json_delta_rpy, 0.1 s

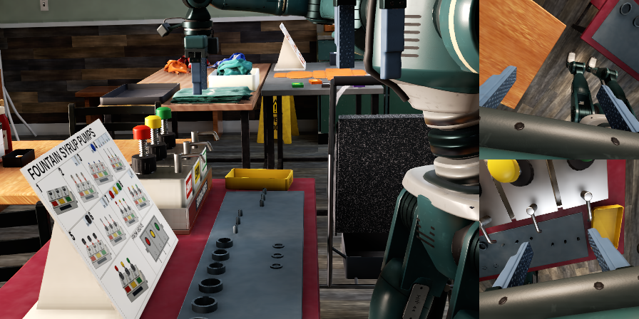R 323 -566 273, 0 -1 -100, -36 -93 1, 76. L 321 340 410, 0 0 -100, 0 -100 0, 110. Base. Camera 679 1116 499, -25 -94 -23, -96 26 -3

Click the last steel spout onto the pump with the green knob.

{"right": {"position": {"x": 0.0, "y": 17.9, "z": 9.8}, "rotation": {"roll": -0.1, "pitch": 0.0, "yaw": 0.2}, "grip": 1.00}}
